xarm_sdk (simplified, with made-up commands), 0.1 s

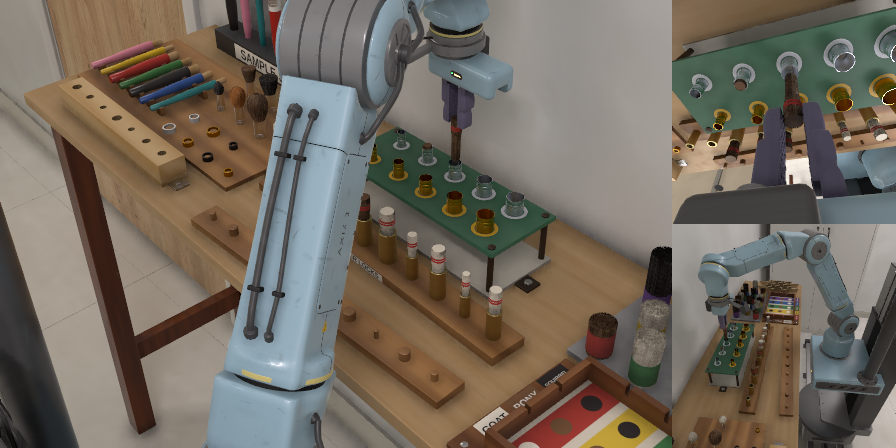R 541 247 166, 0 0 -100, -1 -100 0, 13. Base. Camera -193 -477 765, 48 64 -60, 78 -63 -5
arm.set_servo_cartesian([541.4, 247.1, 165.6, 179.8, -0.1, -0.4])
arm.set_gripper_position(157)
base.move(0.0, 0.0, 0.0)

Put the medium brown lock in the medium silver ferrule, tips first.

arm.set_servo_cartesian([541.3, 247.9, 144.9, 179.7, -0.1, -0.4])
arm.set_gripper_position(108)
base.move(0.0, -0.1, 0.0)
